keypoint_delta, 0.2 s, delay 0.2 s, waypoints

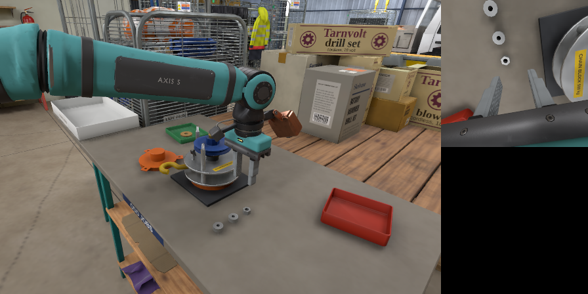R 69 348 555, 0 100 0, -66 0 75, 40. Base. Camera 454, 1 43 90, 100 -2 0

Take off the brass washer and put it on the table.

R488456528499499501499499501 B500500500
